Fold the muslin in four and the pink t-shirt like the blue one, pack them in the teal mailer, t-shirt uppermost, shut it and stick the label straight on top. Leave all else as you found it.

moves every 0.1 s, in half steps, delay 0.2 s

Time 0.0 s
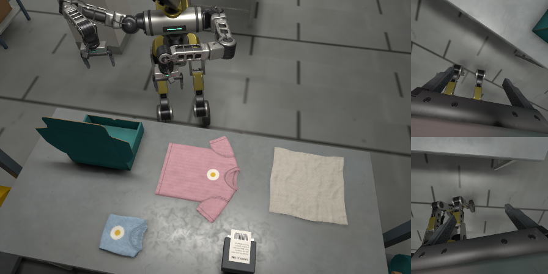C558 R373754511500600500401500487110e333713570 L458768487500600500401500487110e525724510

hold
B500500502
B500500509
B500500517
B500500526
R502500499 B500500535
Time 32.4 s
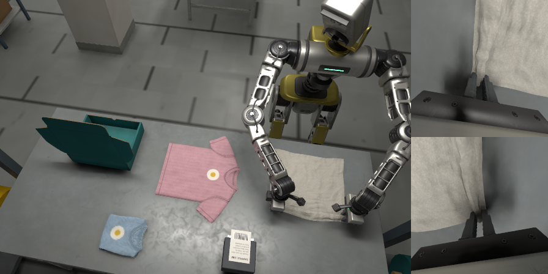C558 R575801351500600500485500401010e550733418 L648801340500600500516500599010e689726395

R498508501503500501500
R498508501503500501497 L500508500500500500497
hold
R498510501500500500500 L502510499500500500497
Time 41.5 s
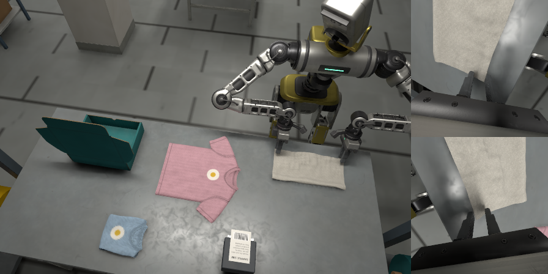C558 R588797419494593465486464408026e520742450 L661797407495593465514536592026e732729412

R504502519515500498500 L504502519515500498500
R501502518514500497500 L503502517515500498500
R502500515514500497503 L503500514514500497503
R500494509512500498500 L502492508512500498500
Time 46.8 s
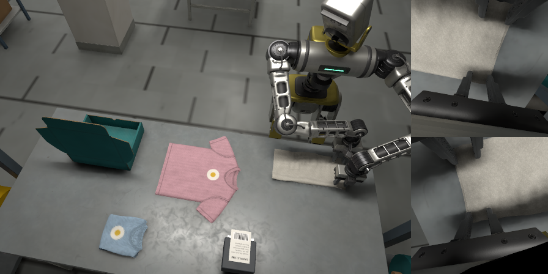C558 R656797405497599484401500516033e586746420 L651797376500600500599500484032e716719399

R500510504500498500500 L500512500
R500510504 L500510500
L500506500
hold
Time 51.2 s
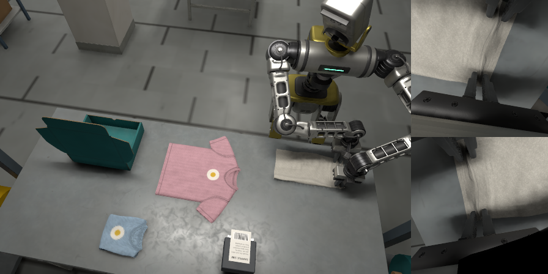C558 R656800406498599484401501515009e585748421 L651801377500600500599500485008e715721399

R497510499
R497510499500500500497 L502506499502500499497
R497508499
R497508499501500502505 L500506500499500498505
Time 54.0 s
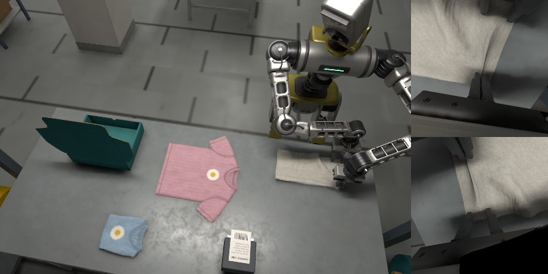C558 R656800406498599484401501515032e585748421 L651801377500600499599500485002e715721399

hold
R500502500503500501503
R502498499507500500505
R503496498507500500500
R504494500506500499500
R508496502508500498500
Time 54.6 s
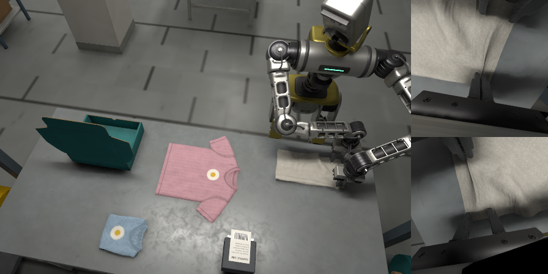C558 R656800406498599488401500515037e586748421 L651801377500600499599500485002e715721399

R512500500509500500500
R516502500509500500500
R517500502509500500500
R510500501506500499500
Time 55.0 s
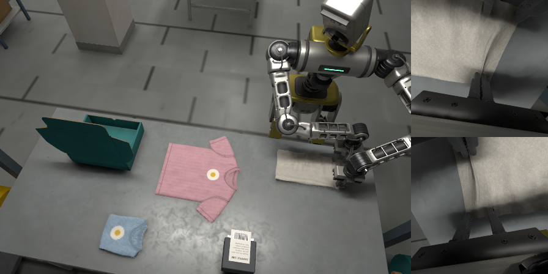C558 R658799406498600493401499515037e587748421 L651801377500600499599500485002e715721399

hold
hold
R506498499500502500507
R511498499502502499512
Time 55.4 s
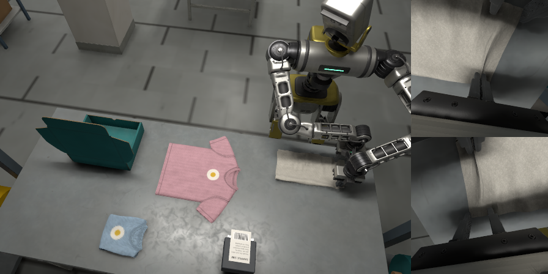C558 R660799406499600497401499515037e590747421 L651801377500600499599500485002e715721399

R508498498
R503500498502500499500
R502504499
R502508499
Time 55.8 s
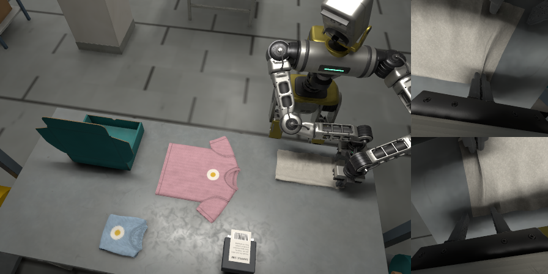C558 R662799406500600498401500516049e591747422 L651801377500600499599500485002e715721399

R500508500
hold
hold
hold
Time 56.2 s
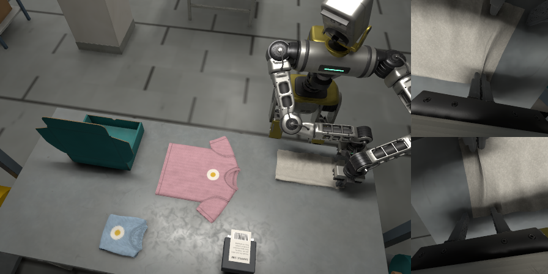C558 R662800406500600498401500516049e591747422 L651801377500600499599500485002e715721399

R500502500
R500504500
R500508500
R502508499
R502510499
hold
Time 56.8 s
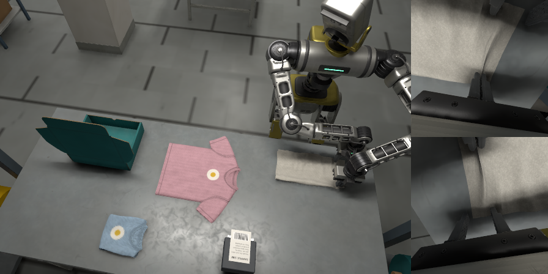C558 R662801406500600498401500516049e592748422 L651801377500600499599500485002e715721399

R499508498
R499506498
hold
hold
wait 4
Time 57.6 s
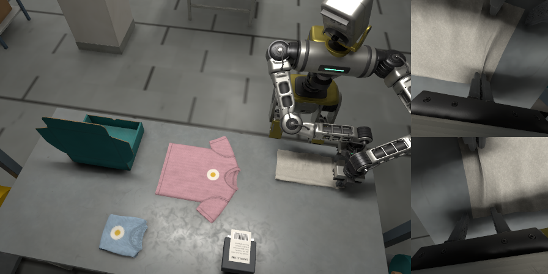C558 R662801406499600498401499516049e592748422 L651801377500600499599500485002e715721399

R499508498499500498495
R497508499
R496506500499500498495
R494508501
R494508501502500499494
R493508500
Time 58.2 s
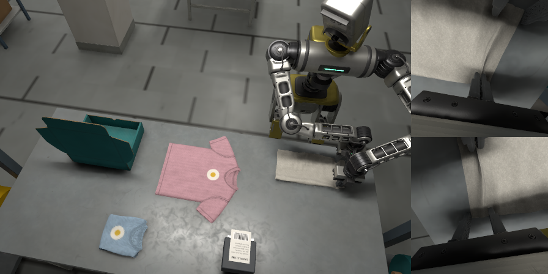C558 R661801406500600498401500516039e591748422 L651801377500600499599500485002e715721399

R493508500500500500496
hold
R493508500500500500495
R491508500
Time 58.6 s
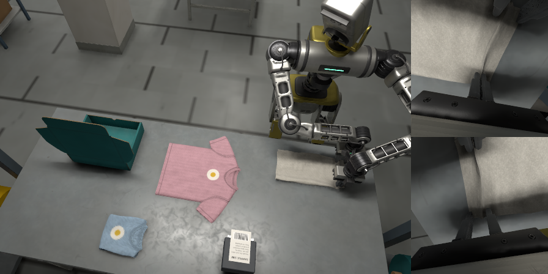C558 R660801406500600498401500516028e590748422 L651801377500600499599500485002e715721399

R491508500500500500496
hold
R493508500500500500495
R491508500
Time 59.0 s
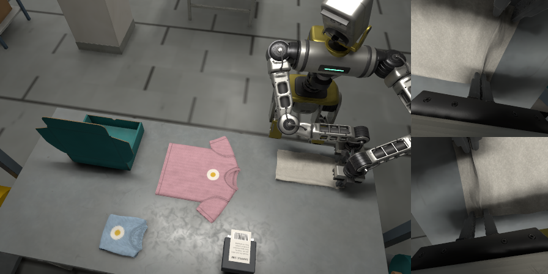C558 R659801407500600498401500516019e589748422 L651801377500600499599500485002e715721399

R491508500500500500496
R491508500
R491508500500502500495
hold
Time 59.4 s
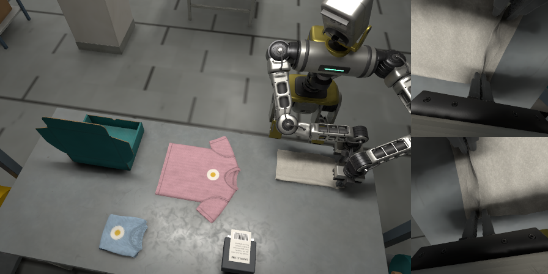C558 R658801407500600498401500515012e587749422 L651801377500600499599500485002e715721399

R492508502501500502500
R491506500
hold
hold
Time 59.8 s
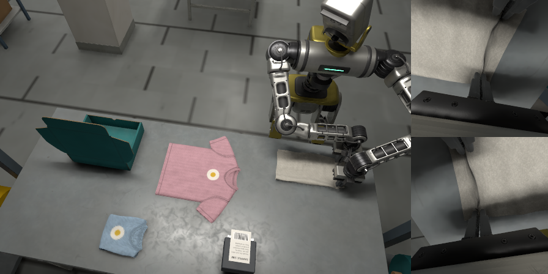C558 R657801407500600497401501516005e586749422 L651801377500600499599500485002e715721399

R496508500
hold
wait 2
R505506497502500503507
R512502498504500502519
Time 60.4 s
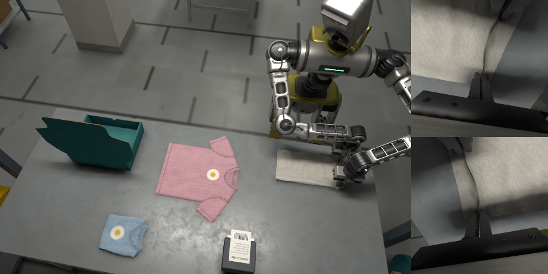C558 R657801407500600497401501516005e586749422 L651801377500600499599500485002e715721399

R517500497504500502500
R515498498502500503512
R512498498502500503500
R510498497502500503512
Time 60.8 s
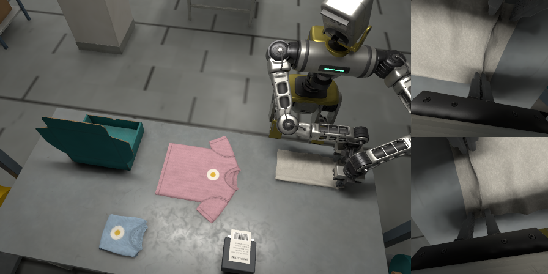C558 R659801407498600500401498516036e590748422 L651801377500600499599500485002e715721399

R508500498
R506500499501500502500
R502504499
R499506498
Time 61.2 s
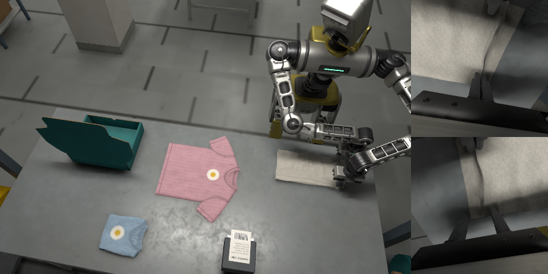C558 R661800406496600501401496516048e593747422 L651801377500600499599500485002e715721399

hold
hold
R500504500
R500506500
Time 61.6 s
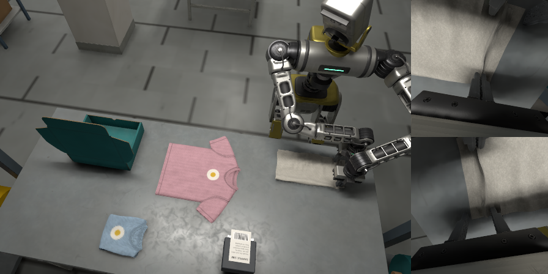C558 R661801406496600501401496515048e593747422 L651801377500600499599500485002e715721399

R500508500
R500510500
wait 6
R498508501
hold
hold
hold
R498508501501500502496
R496510500
R494510501502500503494
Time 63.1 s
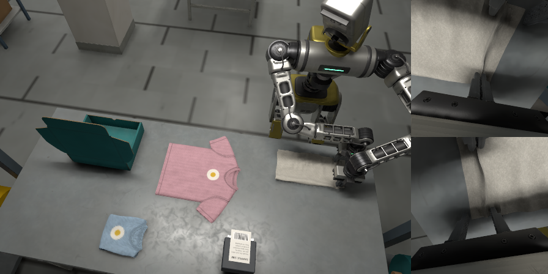C558 R661801406497600500401497515048e593747422 L651801377500600499599500485002e715721399

R493508500
R491508500502500503494
R489508501
R489508501502500503496
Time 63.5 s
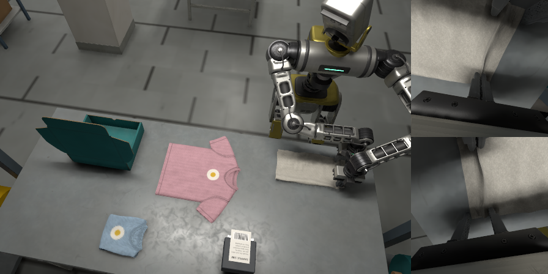C558 R661801406496600501401496515036e593747422 L651801377500600499599500485002e715721399

R489508501
R489510501500502504495
R489510501
R489510501502500503496
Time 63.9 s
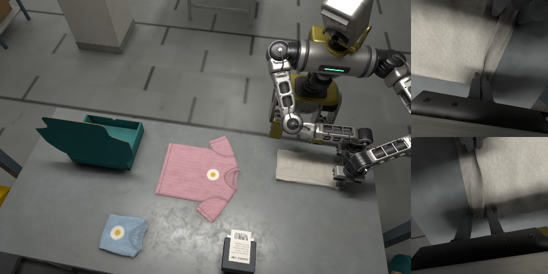C558 R660801406496600501401496515033e592748422 L651801377500600499599500485002e715721399

R487510501502500503500
R489510501502500503495
R489510501
R491510500501500502497
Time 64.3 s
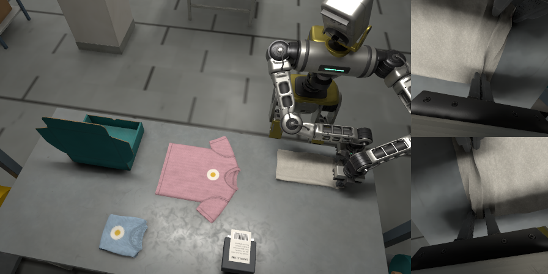C558 R659801407495600501401495515020e592748422 L651801377500600499599500485002e715721399

R489510501
R491510500500502504496
R491510500
R491508500501500502496
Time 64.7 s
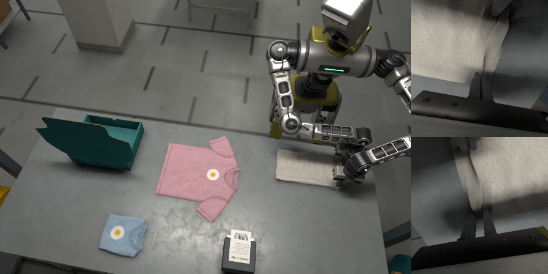C558 R658801407494600501401494515013e591748422 L651801377500600499599500485002e715721399

R489510501501500502500
R491510500501500502495
R491510500
R491508500502500503495
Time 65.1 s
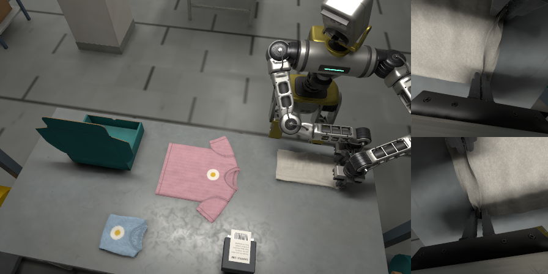C558 R657801407493600501401493516010e591748422 L651801377500600499599500485002e715721399

R491508500502500503495
R494510501
hold
hold
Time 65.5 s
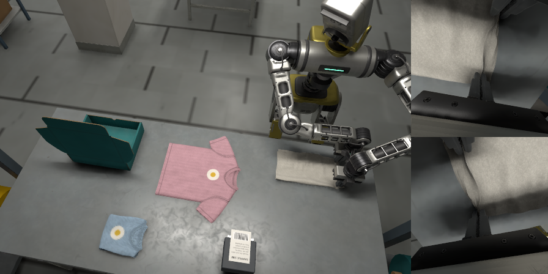C558 R656801407492600502402492515004e590748422 L651801377500600499599500485002e715721399

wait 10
R489494501498502501500 L496490500502502499500
R485476502497502499500 L491474500
R483464503494500494500 L482462501501500497500
R481462504492500491500 L480460505500500496500
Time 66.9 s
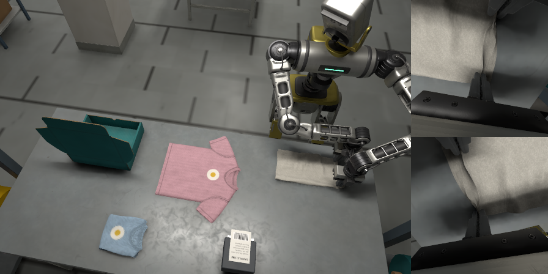C558 R655800407492600501402492516003e589748422 L651799377500600500599500484002e715720399

R479464503492500491500 L477464504500500496500
R476466502492500491500 L476468502500500496500
R472470504491500489500 L474470503
R472472504490500487500 L472470504501500497500
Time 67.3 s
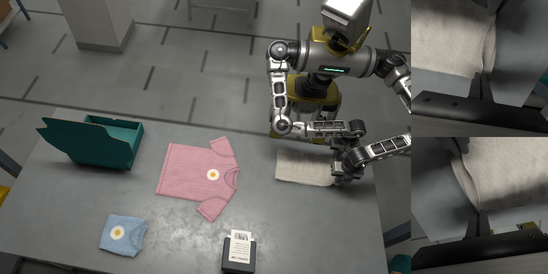C558 R650791408499600495401500516003e580747420 L646790377503600500599497484002e711716397

R473472506490500487500 L471470505500500496500
R471474505491500489500 L471474505
R471476505493500488500 L471476505499500498500
R471478505493500488500 L471478505499500498500
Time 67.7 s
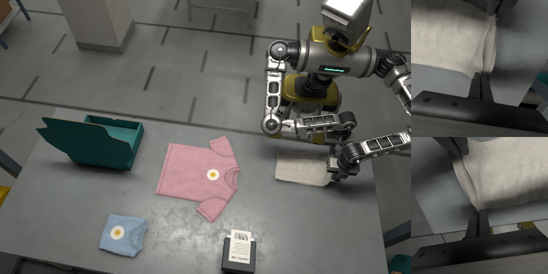C558 R644784409509599487402511516003e569748421 L640784378506600500599494484002e705714395

R471482505492502491500 L471482505500500496500
R470484503496502493500 L470484503
R470486503497500495500 L470484503
R471486505498500497500e462492506 L471484505499500498500
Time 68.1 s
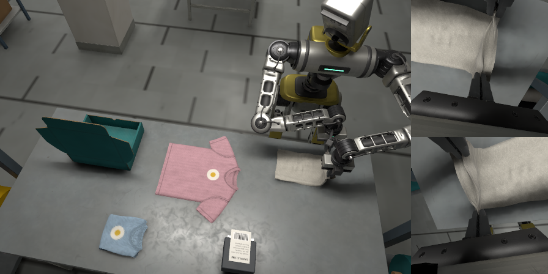C558 R638780410516597483403518516003e562748423 L634780379508600500598492485002e700712394

R469486506497500495500 L469486506e468484496
R468488504497500495500 L468488504499500498500e466488497
R468492504497500495500 L468492504501500497500
R468496504498502497500 L468496504501500497500
